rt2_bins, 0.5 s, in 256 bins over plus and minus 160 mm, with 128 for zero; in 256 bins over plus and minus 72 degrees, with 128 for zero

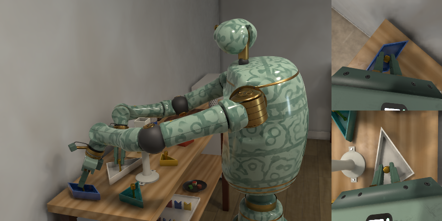R 589 -22 56, 2 44 -90, 100 -4 0, 17. L 683 171 60, 45 11 -89, 24 -97 0, 17. Base. Camera 135 1359 709, 16 -94 -29, -99 -15 -7

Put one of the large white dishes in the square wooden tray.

0 125 120 171 128 128 124 255 125 129 194 128 128 126 254 128 128 128
